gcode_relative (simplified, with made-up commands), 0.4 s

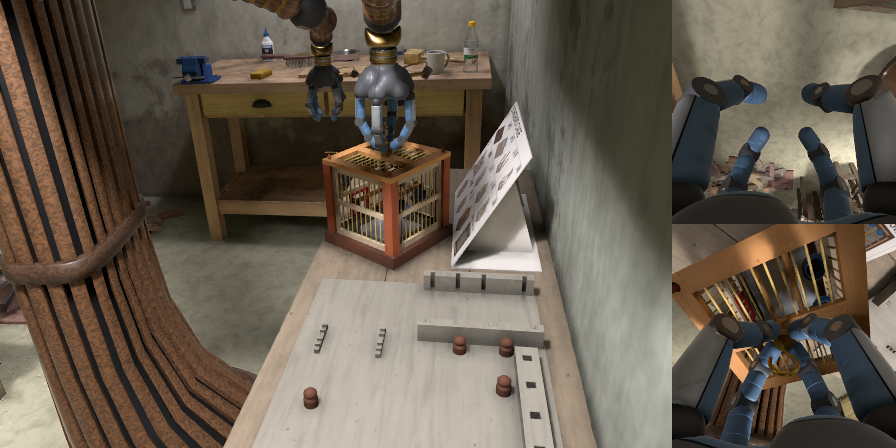R 579 150 252, -1 0 -100, -30 -95 0, 18, tips 0 -19 178, 19 0 178, 0 19 178, -18 0 178. L 366 939 106, 0 1 -100, 67 -74 -1, 60, tips 0 40 179, 39 0 179, 0 -40 179, -40 0 179. Camera 584 -1123 673, -9 89 -44, 100 7 -7

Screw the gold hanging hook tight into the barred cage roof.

T1 G91 G1 X-0.4 Y-0.5 Z-0.4 A0.0 B-0.3 C-39.4 S2.1
T1 M100 (thumb) 0.0 5.6 -3.8
T1 M100 (index) -7.7 0.0 -5.3
T1 M100 (middle) -0.2 -6.2 -4.9
T1 M100 (ring) 6.0 -0.1 -4.7
T2 G91 G1 X0.0 Y0.0 Z0.0 A0.0 B0.0 C0.0 S60.5
